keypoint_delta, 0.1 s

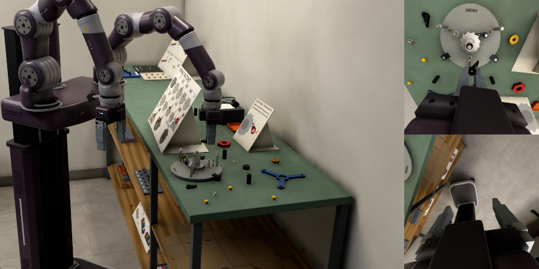R -269 583 1519, 0 100 0, -44 0 -90, 94. L 56 638 1715, 0 100 0, -16 0 99, 15. Base. Camera 756, 1 34 94, 100 -4 0

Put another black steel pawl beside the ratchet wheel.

R501500500499500500499500500 L504537494506501495497501504 B500500500
